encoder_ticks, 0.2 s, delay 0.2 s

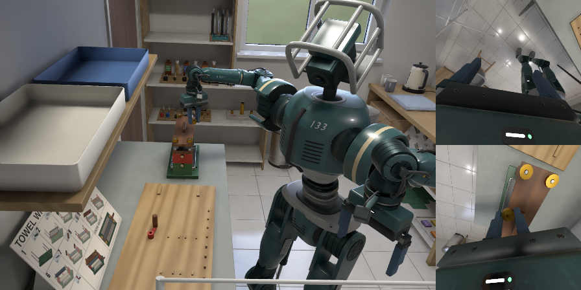R joints 96 126 -87 113 -89 99 -102, 169 -574 245, 0 1 -100, 100 -2 0, 26. L joints 20 103 5 122 114 -104 33, 298 388 370, 0 0 -100, 0 -100 0, 110. Torso joints 490. Base. Camera 864 690 887, -48 -74 -47, -85 53 4
3136,3482,1057,3337,1030,3170,891,26,2271,3220,2102,3434,3346,869,2424,110,490,0,0,2048

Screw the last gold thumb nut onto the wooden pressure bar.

3113,3480,1073,3104,1004,3159,652,0,2262,3230,2114,3428,3355,869,2420,110,486,0,0,2048
